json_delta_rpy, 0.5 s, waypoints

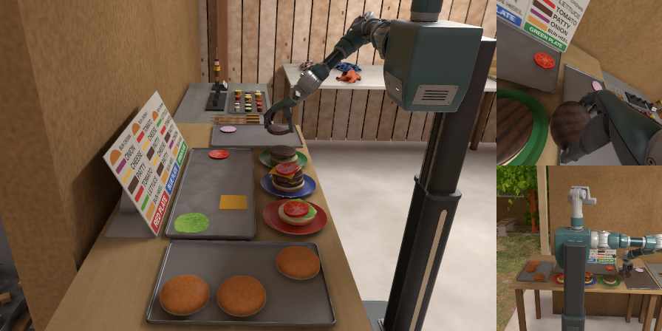R 379 -413 93, 1 -2 -100, 92 -40 2, 93, tips 15 -9 124, 21 98 125, 4 98 125, -13 92 121, -27 93 107. Base. Camera 517 1080 639, -1 -90 -43, -100 0 2

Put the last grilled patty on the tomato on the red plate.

{"arm": {"position": {"x": 10.3, "y": 127.6, "z": 19.1}, "rotation": {"roll": 0.5, "pitch": 0.4, "yaw": 6.4}, "grip": 0.81, "thumb": {"thumb_x": -0.3, "thumb_y": 13.2, "thumb_z": 2.7}, "index": {"index_x": -0.1, "index_y": -7.3, "index_z": 1.2}, "middle": {"middle_x": 0.0, "middle_y": -4.9, "middle_z": 0.4}, "ring": {"ring_x": 0.0, "ring_y": -1.0, "ring_z": 0.0}, "little": {"little_x": 0.0, "little_y": 0.7, "little_z": 0.2}}, "base": {"forward": 0.0, "left": 0.1, "turn_left": 0.0}}
